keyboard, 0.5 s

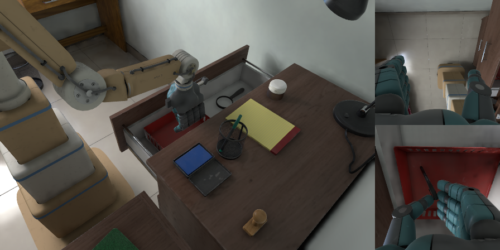R -1 741 672, 1 100 0, 65 -1 -76, 7, tips 0 -23 179, 43 10 183, 14 10 183, -14 10 183, -43 10 183. L -237 417 1220, 0 100 0, 65 0 -76, 156, tips 0 97 180, 43 -93 183, 14 -93 183, -14 -93 183, -43 -93 183. Camera 863, 1 75 66, 100 -2 0

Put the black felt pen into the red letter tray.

R> a3 f45 s9 x7
